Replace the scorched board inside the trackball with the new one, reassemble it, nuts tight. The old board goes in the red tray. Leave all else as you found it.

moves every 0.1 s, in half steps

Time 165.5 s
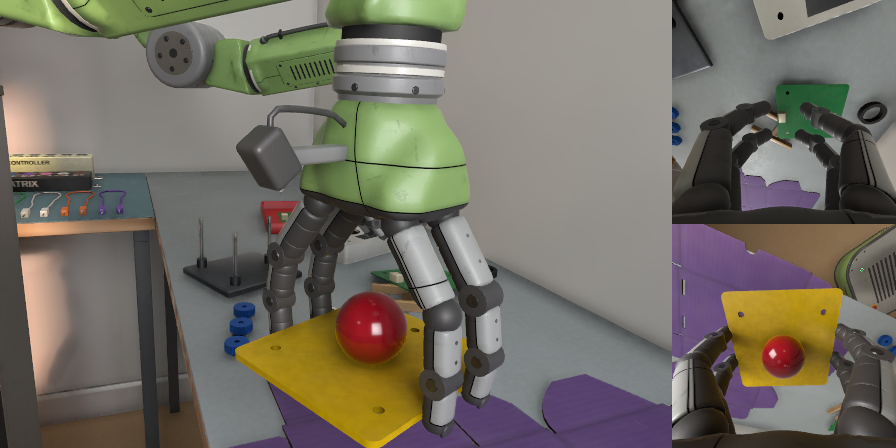C515 R508538323500600500430500571110t519436648i518562647m482562647r482436647e436479350 L523547424503599485589504545030t518525646i518479646m482480646r482520646e446491455

L527498430494494499500i500501500
L520498449496496499500t500495499i500504499m500504499r500496499
L509498475t500497500i500499500m500499500r500501500
Rt500515501 Lt500497499i500504499m500503499r500496499
Lt500500501i500498501m500497501r500503501
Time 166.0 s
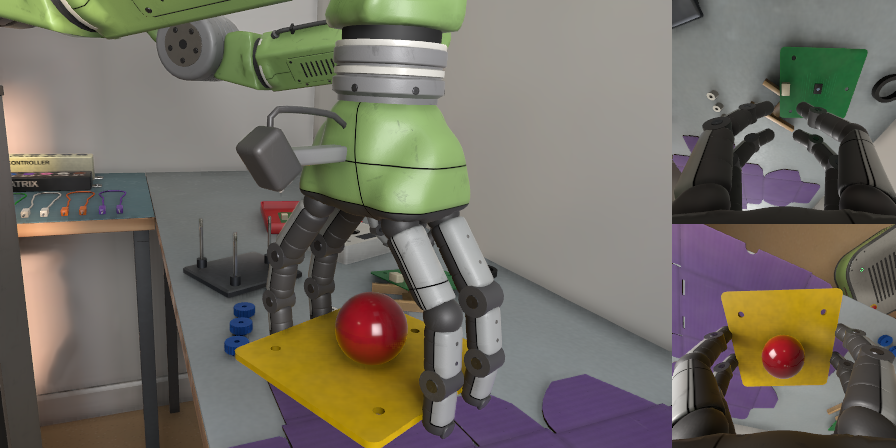C515 R508538323500600500430500571110t519436647i518562647m482562647r482436647e435479350 L527547415503599483588505548024t518521646i518481646m482481646r482519645e451488450

Li500498501
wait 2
L498500502
hold
L499498504
hold
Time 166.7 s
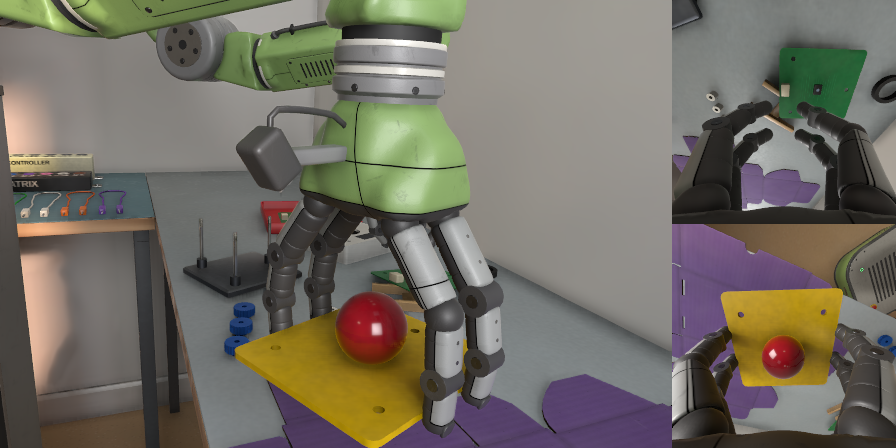C515 R508538323500600500430500571110t519436647i518562647m482562647r482436647e436479350 L527547415504599483588505548027t518521647i518479647m482479646r482521646e451489450

hold
hold
L498520498498500500500
L496540499496500501500
L496548501
